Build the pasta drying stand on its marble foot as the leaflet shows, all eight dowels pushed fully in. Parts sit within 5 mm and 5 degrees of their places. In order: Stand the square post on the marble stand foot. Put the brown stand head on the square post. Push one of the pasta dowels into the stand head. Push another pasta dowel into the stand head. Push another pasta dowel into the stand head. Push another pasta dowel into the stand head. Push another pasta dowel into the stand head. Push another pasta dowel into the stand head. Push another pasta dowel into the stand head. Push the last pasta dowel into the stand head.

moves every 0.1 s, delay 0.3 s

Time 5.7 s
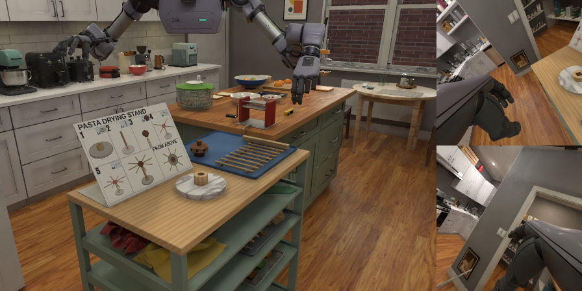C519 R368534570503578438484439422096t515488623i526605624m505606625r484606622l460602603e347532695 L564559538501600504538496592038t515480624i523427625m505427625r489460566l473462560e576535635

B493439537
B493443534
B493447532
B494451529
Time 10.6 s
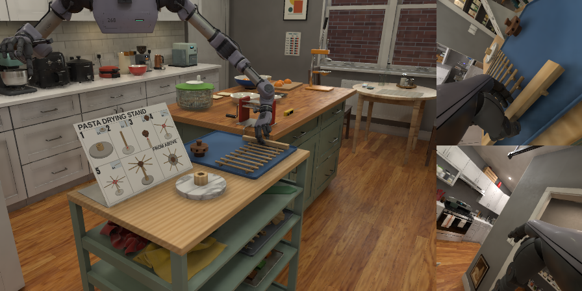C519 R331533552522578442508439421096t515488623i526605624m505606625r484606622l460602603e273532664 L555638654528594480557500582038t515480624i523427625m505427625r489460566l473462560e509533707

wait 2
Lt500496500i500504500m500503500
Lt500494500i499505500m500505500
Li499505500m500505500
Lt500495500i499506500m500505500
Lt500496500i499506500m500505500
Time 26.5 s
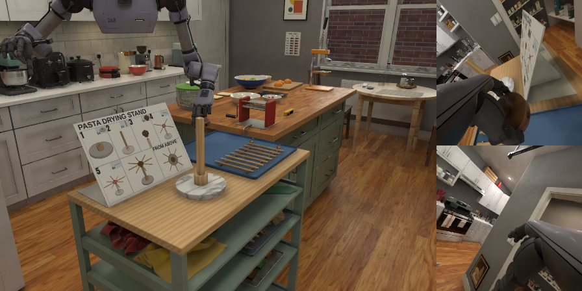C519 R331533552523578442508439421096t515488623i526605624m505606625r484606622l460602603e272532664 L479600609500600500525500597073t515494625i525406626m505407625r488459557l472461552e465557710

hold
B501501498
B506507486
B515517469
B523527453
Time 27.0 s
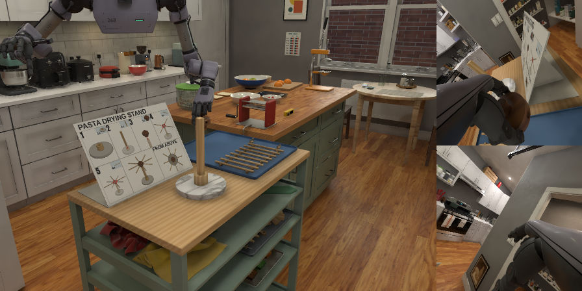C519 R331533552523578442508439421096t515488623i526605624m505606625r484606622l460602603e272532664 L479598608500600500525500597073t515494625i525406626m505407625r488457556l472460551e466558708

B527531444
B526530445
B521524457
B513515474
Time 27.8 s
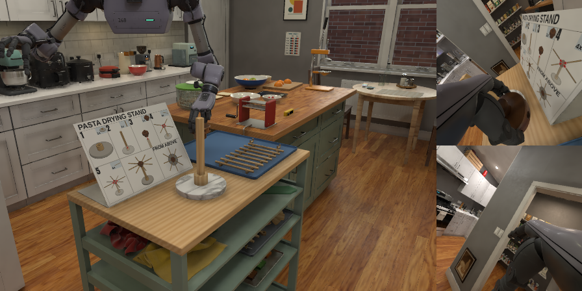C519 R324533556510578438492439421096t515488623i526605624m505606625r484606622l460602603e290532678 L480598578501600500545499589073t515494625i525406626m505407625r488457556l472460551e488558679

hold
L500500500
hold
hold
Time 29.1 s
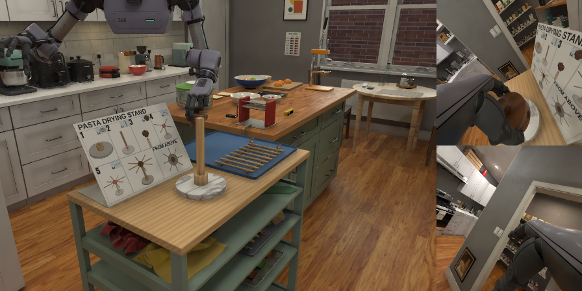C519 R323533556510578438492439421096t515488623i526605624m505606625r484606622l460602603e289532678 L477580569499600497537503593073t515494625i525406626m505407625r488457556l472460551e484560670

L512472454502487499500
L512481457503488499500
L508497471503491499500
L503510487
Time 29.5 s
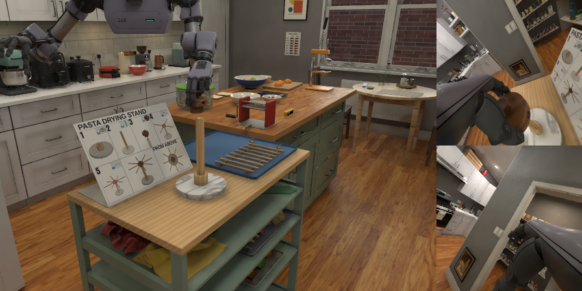C519 R323533556510578438492439421096t515488623i526605624m505606625r484606622l460602603e290532678 L479563551499600496520504598073t515494625i525406626m505407625r488457556l472460551e478559647

L501512497500498500500
L501506499
L500502499
hold
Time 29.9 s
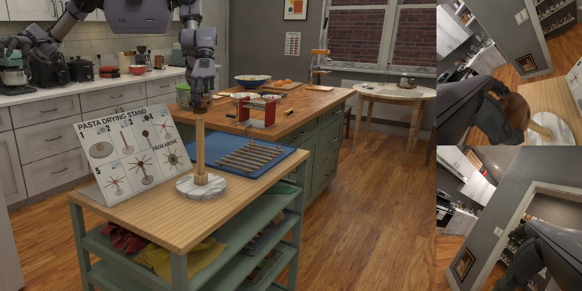C519 R323533556510578438492439421096t515488623i526605624m505606625r484606622l460602603e290532678 L482563541500600500510500599073t515494625i525406626m505407625r488457556l472460551e475556633

hold
hold
L500503502500504500500
L499506503499507501500
L500506503499507502500
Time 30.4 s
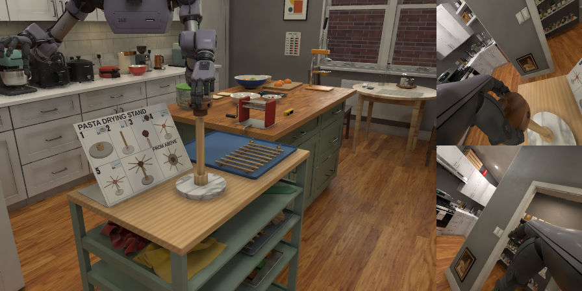C519 R323533556510578438492439421096t515488623i526605624m505606625r484606622l460602603e289532678 L482564541500600500509500600073t515494625i525406626m505407625r488457556l472460551e474556633

L499506503500505502500
L500506501500503501500
L500506500
L500505500
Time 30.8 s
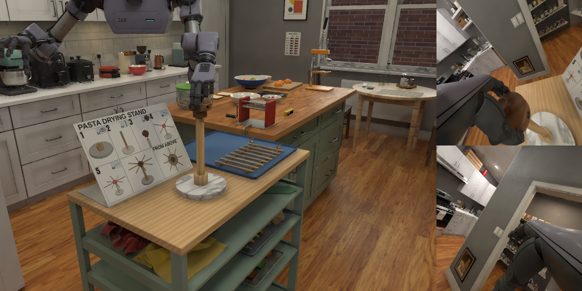C519 R323533556510578438492439421096t515488623i526605624m505606625r484606622l460602603e289532678 L482566542499600499517501599073t515494625i525406626m505407625r488457556l472460551e478556636

L500507501
hold
hold
L499507502
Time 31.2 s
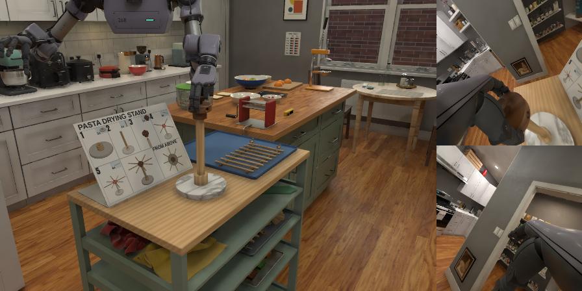C519 R323533556510578438492439421096t515488623i526605624m505606625r484606622l460602603e289532678 L482567542498600499519502598073t515494625i525406626m505407625r488457556l472460551e479556637

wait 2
L500500502
L500494502500503500500
L500493500500512500500
L501495499500521500500
L502498500500527500500
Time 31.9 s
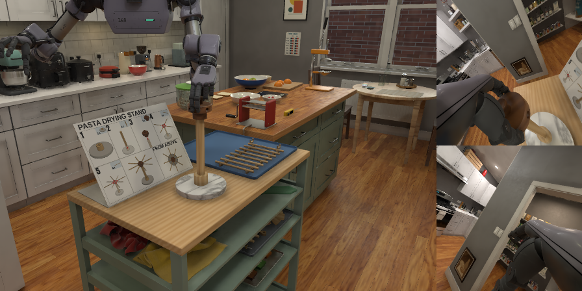C519 R323534556510578438492439421096t515488623i526605624m505606625r484606622l460602603e289532678 L482567542498600499519501598073t515494625i525406626m505407625r488457556l472460551e479556637

L502500501500531500500
L503499500500532501500
L503499499500530501500
L502499499500523501500
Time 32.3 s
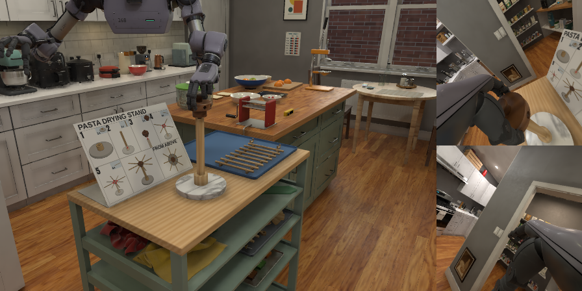C519 R323533556510578438492439421096t515488623i526605624m505606625r484606622l460602603e289532678 L482566542498600500545501589073t515494625i525406626m505407625r488457556l472460551e488553634

L501500500500515500500
L500500500500508500500
L500500500500504500500
hold
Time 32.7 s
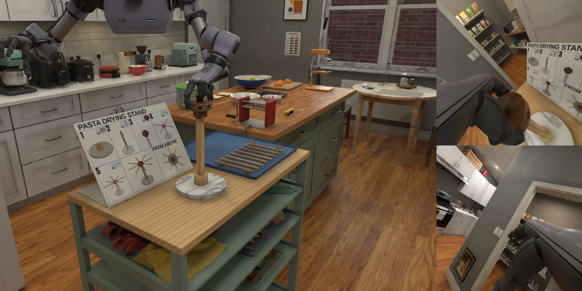C519 R323533556510578438492439421096t515488623i526605624m505606625r484606622l460602603e289532678 L483565542498600501578502562073t515494625i525406626m505407625r488457556l472460551e497548629

hold
hold
L499502500500502501500
L499505500500503502500
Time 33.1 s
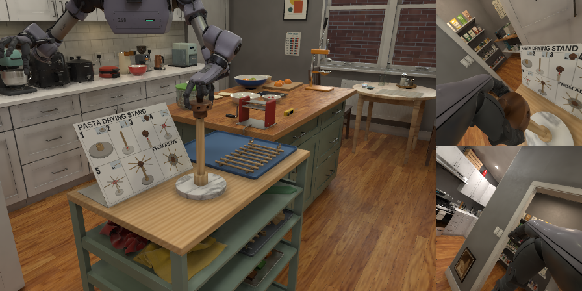C519 R323533556510578438492439421096t515488623i526605624m505606625r484606622l460602603e289532678 L483566542498600501583501556073t515494625i525406626m505407625r488457556l472460551e497547627

L499506500500502501500
L500506500
L500505500
L500505500
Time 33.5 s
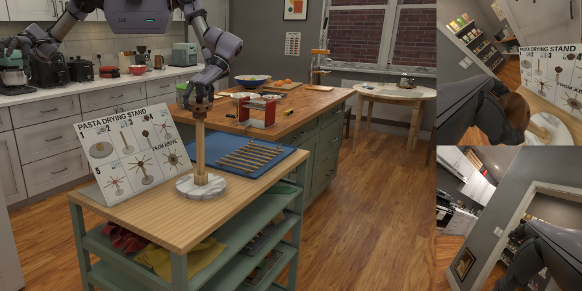C519 R323533556510578438492439421096t515488623i526605624m505606625r484606622l460602603e289532678 L483567542496600501584503554073t515494625i525406626m505407625r488457556l472460551e497547627

hold
hold
hold
L500506500500501500500
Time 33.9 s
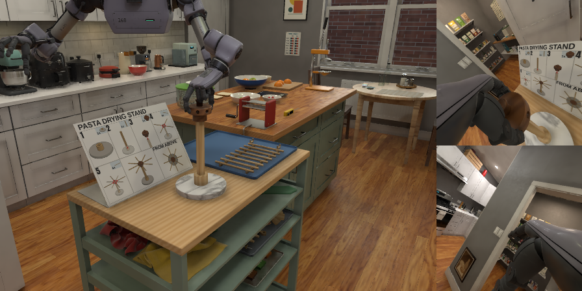C519 R323533556510578438492439421096t515488623i526605624m505606625r484606622l460602603e289532678 L483569542497600501585502553073t515494625i525406626m505407625r488457556l472460551e497547628

L500512500
L500512500
L500507500
L500504500
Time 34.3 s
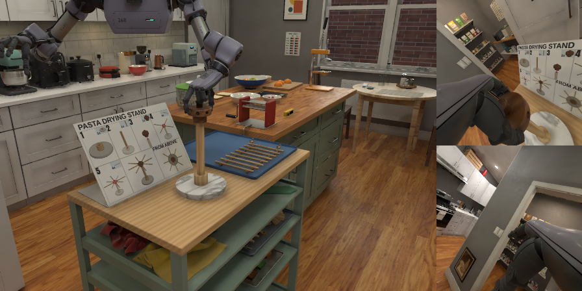C519 R323533556510578438492439421096t515488623i526605624m505606625r484606622l460602603e289532678 L483571542497600501585502553073t515494625i525406626m505407625r488457556l472460551e496547628

hold
hold
hold
hold
L500502501501500500500t502486500i499509501m500507500
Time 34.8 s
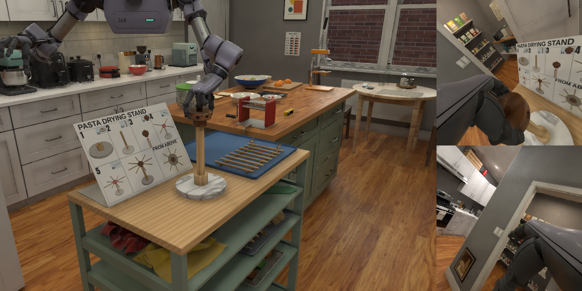C519 R323533556510578438492439421096t515488623i526605624m505606625r484606622l460602603e289532678 L482574542497600501585502553073t515494625i525406626m505407625r488457556l472460551e495548628

L500501500t501500500i500501500m500501500
Lt500501500i500499500m500499500
L500500501
L500499501t499499500i500499500m500499500
L500497500t499500500i500499500m500499500
L500488500t500504500i500495500m500495500
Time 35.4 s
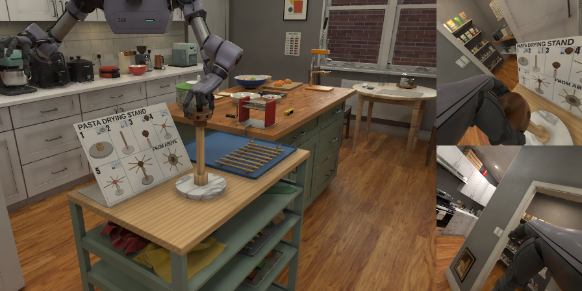C519 R323533556510578438492439421096t515488623i526605624m505606625r484606622l460602603e289532678 L482574542497600502585502553077t516497624i525405625m505406625r488457556l472460551e495548628

L500479500t500511500i501494500m500490500r500502505l500501504
L500477499t501512499i501495500m500489500r500501505l501503505
L500481500t500508499i500496499m500495500r500501505l501502506
L500488500t500502500i500499500m500501500r500501505l500501504
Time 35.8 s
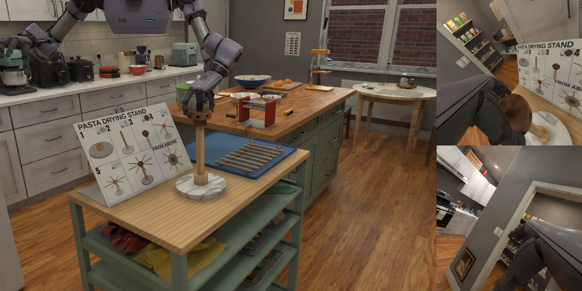C519 R323533556510578438492439421096t515488623i526605624m505606625r484606622l460602603e289532678 L482570542497600502585502553084t515500624i525401625m505402625r488457556l472460551e496548628

L500494500m500504500r500501505l500500503
L500498500i500501500r500501504l500500502
Li500501500
Lt500499500l500500501
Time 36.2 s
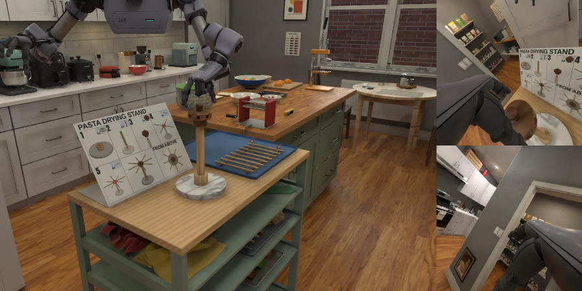C519 R323533556510578438492439421096t515488623i526605624m505606625r484606622l460602603e289532678 L482563542497600502585502553096t515510624i526397625m505395625r489459563l473462557e498546626

L500500500
hold
hold
L512495503499499500500t500497500i500502500m500501500
L524489506499498501500t500493500i499506500m500505500
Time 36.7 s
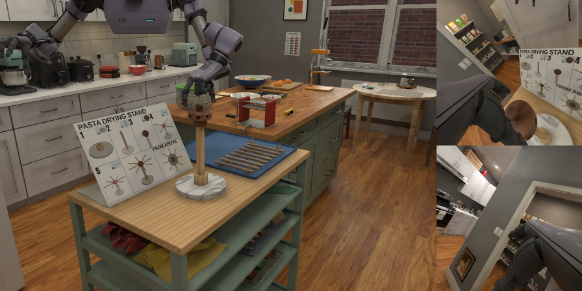C519 R323533556510578438492439421096t515488623i526605624m505606625r484606622l460602603e289532678 L482563542497600502585502553096t515508624i526398625m505397625r489460566l473462559e498546626

L531488509499497501500t500490500i499509500m500508500
L531492509499496501500t500490500i499510500m500510500
L530500511500496501500t500489500i499510500m500511500
L529507512501496501500t500489500i499510500m500511500
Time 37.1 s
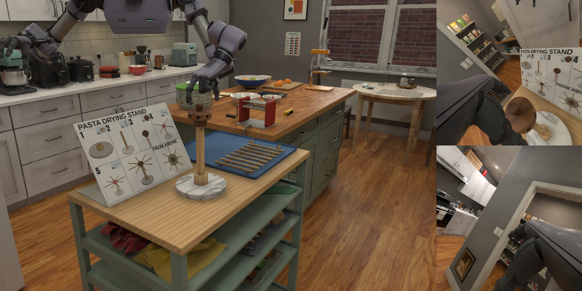C519 R323533556510578438492439421096t515488623i526605624m505606625r484606622l460602603e289532678 L488561544496600501584503554090t515505624i525401625m505399625r489460566l473462559e504544628

L526515513501496500500t500489500i499511500m500511500
L522521513501496500500t500489500i499511500m500511500
L518525512501496500500t500489500i499511500m500511500
L516527512501497499500t500490500i499511500m500511500
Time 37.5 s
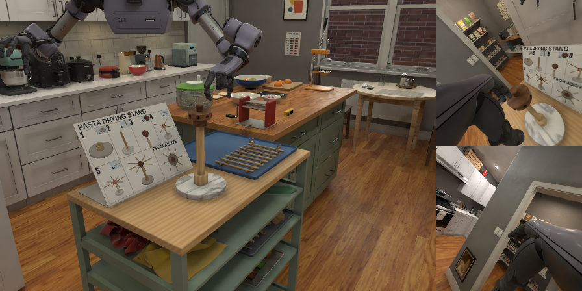C519 R323533556510578438492439421096t515488623i526605624m505606625r484606622l460602603e289532678 L501560548495600500581504559064t515492624i524414625m505412625r489460566l473462559e519537637

L513528512501497499500t500491500i499511500m500511500
L511530512501497500500t500492500i499505500m500505500
L510530512501497500500t500498500i500504500m500505500
L509531512501497499500t500497500i500502500m500504500
